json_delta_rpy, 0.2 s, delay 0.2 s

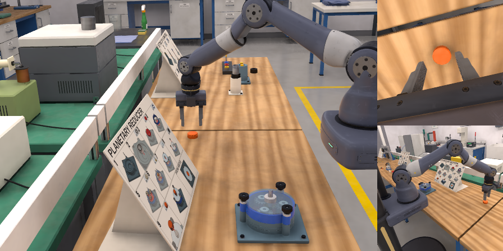R 581 -327 58, 0 0 -100, -100 -4 0, 56. Base. Camera 526 1256 655, 4 -93 -36, -100 -3 -3

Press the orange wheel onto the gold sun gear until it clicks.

{"arm": {"position": {"x": -0.9, "y": 0.4, "z": -0.1}}}
